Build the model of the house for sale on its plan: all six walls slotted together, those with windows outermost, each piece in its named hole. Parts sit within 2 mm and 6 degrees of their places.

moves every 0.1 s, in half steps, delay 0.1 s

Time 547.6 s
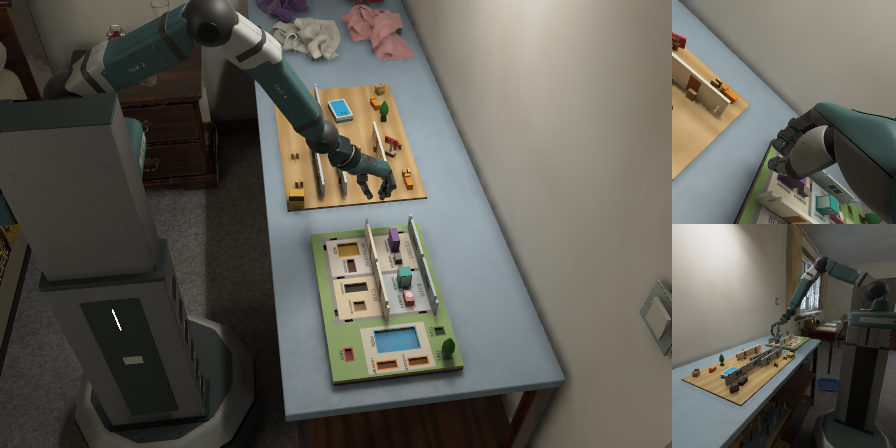C546 R526777539509600500599491510013t515533625i524561625m506561625e443656527

R430500596517500504500
R431500598515498506500
R431500598515496506500
R430502596513494505500
R432500596511492505500
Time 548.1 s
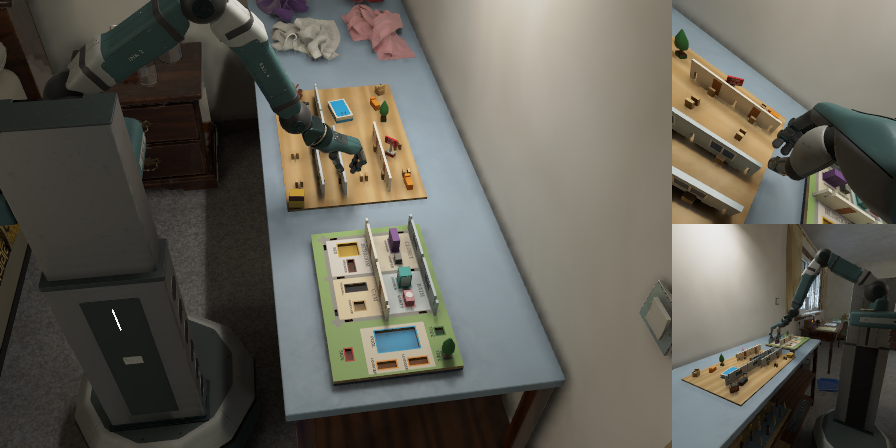C546 R508777563505599514599494510013t515533625i524561625m506561625e438650538

R446500576509492505500
R470500542
hold
hold
hold
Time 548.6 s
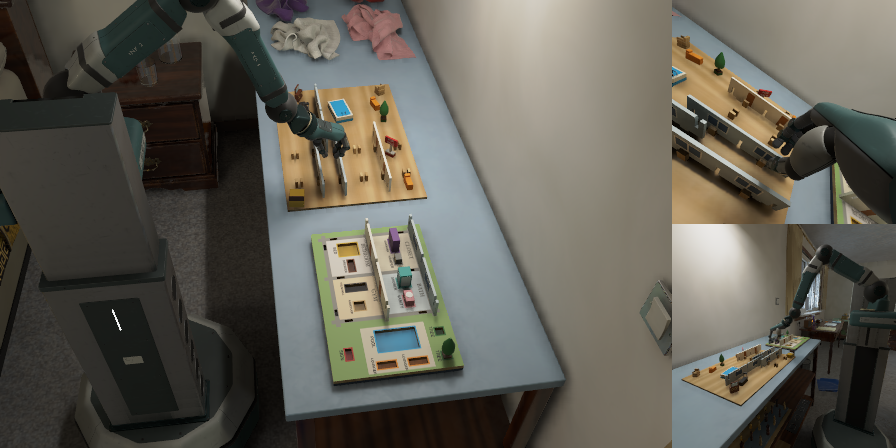C546 R500777575502598518599495514013t515533625i524561625m506561625e435648545

R500500502
hold
B506500500
B518500500
B533500500
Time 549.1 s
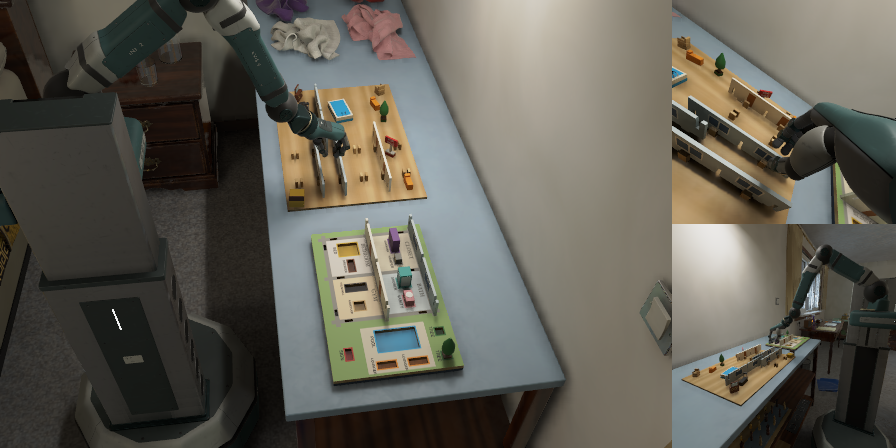C546 R500777577502598518599495514013t515533625i524561625m506561625e434648546

B546500500
B555500500
B562500500
B565500501
B566500501
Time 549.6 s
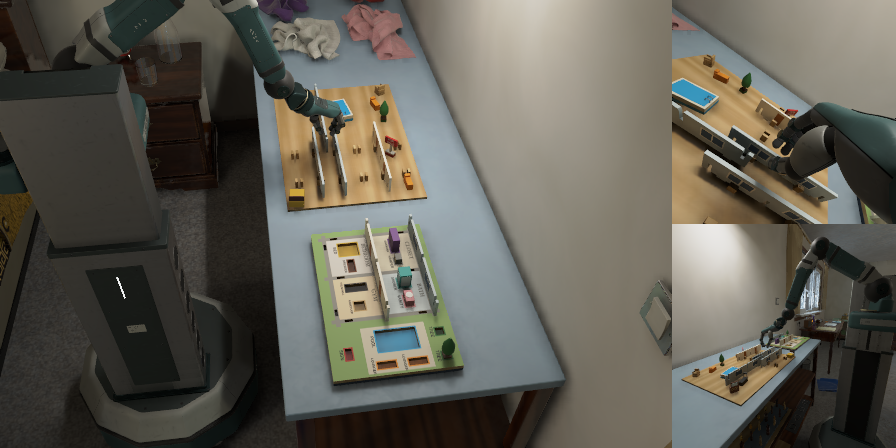C546 R496777603502598518599495514013t515533625i524561625m506561625e432648569

B563500500
B558500500
B549500500
B537500500
B524500500
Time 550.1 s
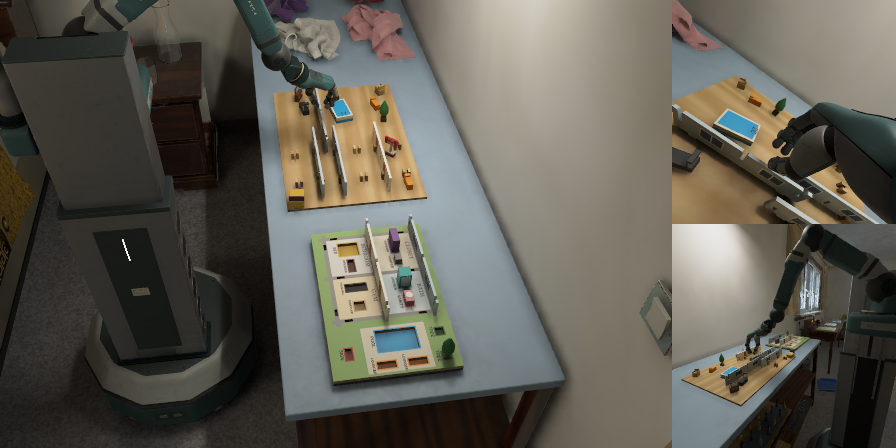C546 R493778633502598518599495514013t515533625i524561625m506561625e428648600

B511500500
hold
hold
hold
hold
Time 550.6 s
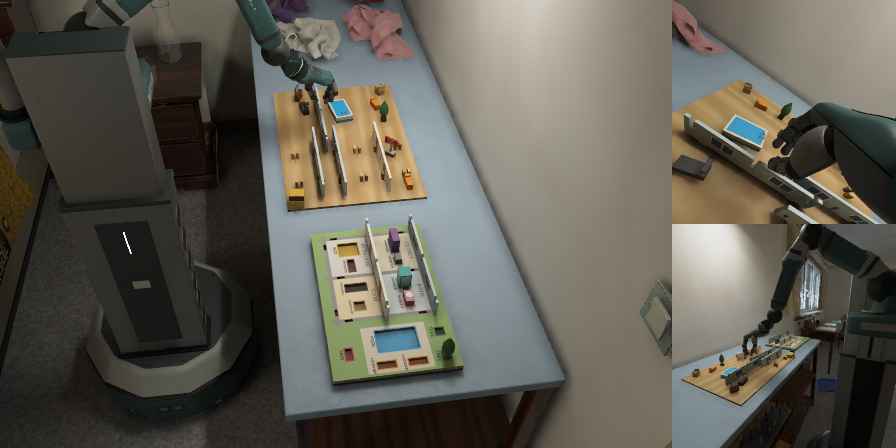C546 R492777636502598518599495514013t515533625i524561625m506561625e427648606

R502528500500500500500
R504554496
R504564496
R502554500
R500540500500500500500
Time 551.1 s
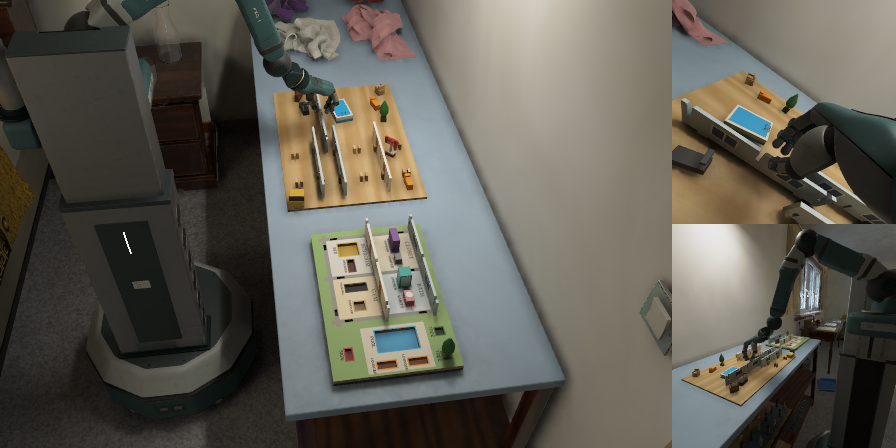C546 R493787636502598518599495513013t515533625i524561625m506561625e431655607

R498528498
R500514498
R500504500
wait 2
Rt500506500i500495500m500495500
hold
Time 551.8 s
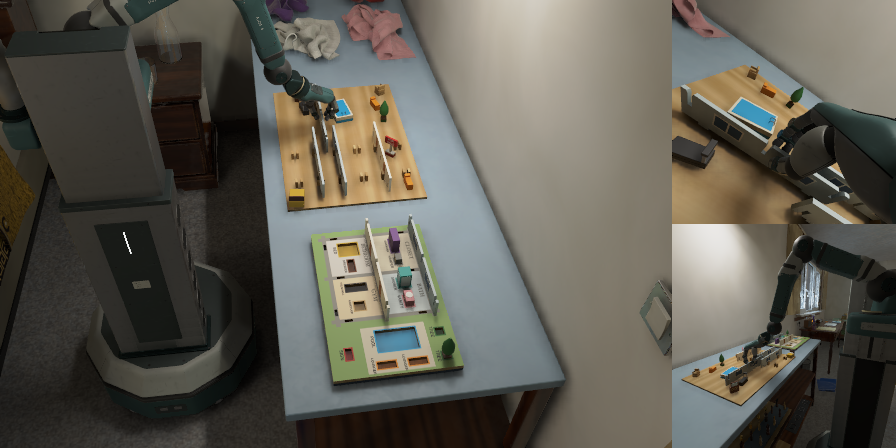C546 R493792636502598518599495513013t515533625i524561625m506561625e433660608

Ri500495500m500495500
Rt500505500i500494500m500495500
Rt500501500i500499500m500495500
Rt500506498i499498499m500498499
Rt501514495i498495498m500496497
